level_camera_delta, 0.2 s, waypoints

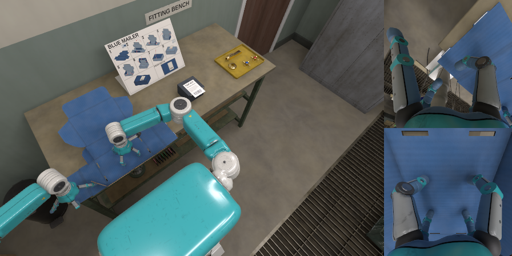R -290 966 426, 0 100 0, -11 0 -99, 93, tips 0 -53 123, 53 0 123, 0 53 123, -53 0 123. L -473 942 206, -6 100 -5, -62 0 78, 36, tips 0 25 112, 92 0 112, 0 -24 111, -96 0 109. Base. Camera 1820, 3 85 52, 100 -3 0

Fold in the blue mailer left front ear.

R500512501500500501500t500500500i490500502m500500501r499500501 L509493524500500500501t500501500i504500496m500500500r499500499 B500500500
